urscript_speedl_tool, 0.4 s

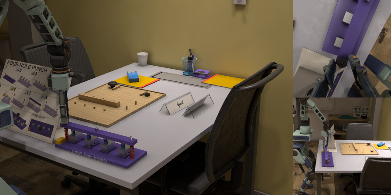R -336 645 1580, 0 100 0, 6 0 -100, 36. Base. Camera 762, -1 34 94, 100 2 0

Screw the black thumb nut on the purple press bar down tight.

speedl(in_tool([0.001, 0.000, -0.001, 0.00, 0.00, -0.01]), a=5)
rq_move(223)
set_base([0.000, 0.000, 0.000])
